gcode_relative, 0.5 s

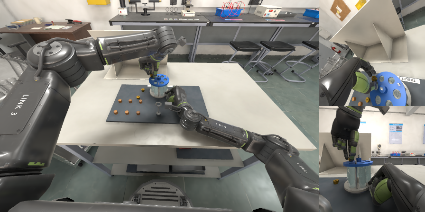R 547 -18 876, 62 54 -57, 78 -32 54, 0, tips 21 44 81, 17 51 125, 6 43 74, -10 41 66, -22 39 60. L 596 64 963, 7 5 -100, -78 -62 -8, 20, tips 15 -30 125, 23 -65 125, 6 -65 125, -10 -40 66, -21 -39 59. Base. Head 2 48. Camera 94 5 1275, 67 3 -74, 4 -100 0

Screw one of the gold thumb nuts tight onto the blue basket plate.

T1 G91 G1 X-0.1 Y-0.3 Z0.1 A0.0 B0.0 C0.0 S0.3
T2 G91 G1 X-0.3 Y-0.6 Z-0.5 A0.5 B-0.1 C31.7 S9.9
T2 M100 (thumb) -0.1 0.6 0.1
T2 M100 (index) 0.6 5.6 0.2
T2 M100 (middle) 0.0 8.1 0.1
